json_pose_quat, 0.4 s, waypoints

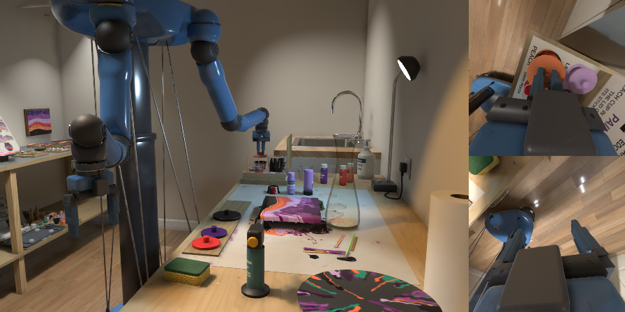R 363 -498 132, 0 0 -100, 1 -100 0, 94. L -14 779 122, -16 20 -97, 78 63 0, 16. Base. Camera 1138 -967 426, -60 78 -15, 79 61 -1
{"right": {"position": [0.363, -0.498, 0.132], "rotation": [0.001, -1.000, -0.003, -0.002], "gripper": 0.094}, "left": {"position": [-0.014, 0.779, 0.122], "rotation": [0.116, -0.429, -0.894, -0.054], "gripper": 0.016}, "base": [0.000, 0.000, 0.000]}

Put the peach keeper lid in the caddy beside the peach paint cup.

{"right": {"position": [0.363, -0.499, 0.132]}, "left": {"position": [-0.020, 0.788, 0.108], "rotation": [0.119, -0.423, -0.897, -0.056], "gripper": 0.000}}
